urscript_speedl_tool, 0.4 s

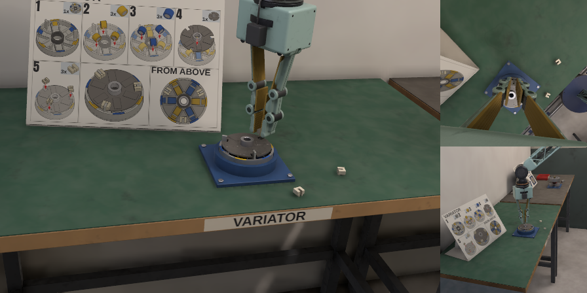R 119 448 952, 0 100 0, 71 0 -71, 15. Camera 529, 4 47 88, 100 -7 0

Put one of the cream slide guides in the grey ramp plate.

speedl(in_tool([0.001, 0.000, 0.021, 0.00, 0.00, 0.00]), a=5)
rq_move(245)
